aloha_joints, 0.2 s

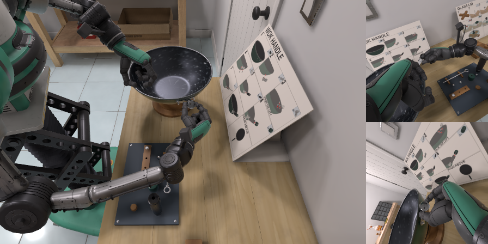R joints 3 25 4 97 101 -54 25, 495 -174 156, 4 100 1, 97 -4 -23, 11, tips 16 29 125, 15 64 125, 7 45 63, -10 43 56, -22 42 51. L joints 54 28 -65 129 34 -74 70, 356 -107 207, -8 -41 -91, -92 39 -9, 8, tips 18 -30 106, 18 -64 108, 6 -43 74, -10 -40 66, -22 -39 59. Torso joints 304. Base. Camera 341 -603 646, 17 60 -78, 96 -29 -1
[0.940, 0.481, -1.141, 2.249, 0.601, -1.298, 1.227, 0.09, 0.018, -0.030, 0.106, 0.018, -0.064, 0.108, 0.006, -0.043, 0.074, -0.010, -0.040, 0.066, -0.022, -0.039, 0.059, 0.044, 0.442, 0.071, 1.693, 1.767, -0.939, 0.441, 0.11, 0.016, 0.029, 0.125, 0.015, 0.064, 0.125, 0.007, 0.045, 0.063, -0.010, 0.043, 0.056, -0.022, 0.042, 0.051, 0.304, 0.000, 0.000, 0.000]

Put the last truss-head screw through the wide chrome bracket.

[0.989, 0.393, -1.229, 2.161, 0.596, -1.303, 1.109, 0.09, 0.018, -0.029, 0.107, 0.018, -0.063, 0.107, 0.006, -0.043, 0.074, -0.010, -0.040, 0.066, -0.021, -0.039, 0.059, 0.044, 0.442, 0.071, 1.693, 1.767, -0.939, 0.441, 0.00, 0.019, 0.066, 0.109, 0.022, 0.027, 0.107, 0.007, 0.045, 0.063, -0.011, 0.043, 0.055, -0.021, 0.041, 0.052, 0.304, 0.000, 0.000, 0.000]
